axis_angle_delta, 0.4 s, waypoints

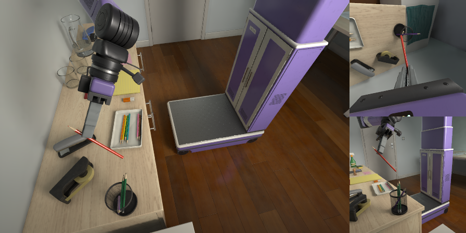R 687 611 286, 46 50 -73, -25 87 43, 7. Camera 512 894 649, -11 -62 -78, -98 19 -1

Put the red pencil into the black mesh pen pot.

position: 0.1 8.9 -1.7; rotation: -0.42 -0.68 0.60 28.1; gripper: 0.0
